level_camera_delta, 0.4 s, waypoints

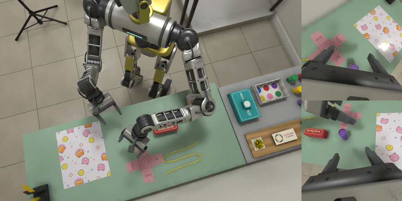R -196 819 101, 35 77 -54, -84 0 -55, 80. L -104 825 -43, -39 79 -48, -78 0 62, 104. Base. Camera 940, 0 97 22, 100 0 0

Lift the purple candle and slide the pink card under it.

R499499500500500500500 L499500500 B500500587
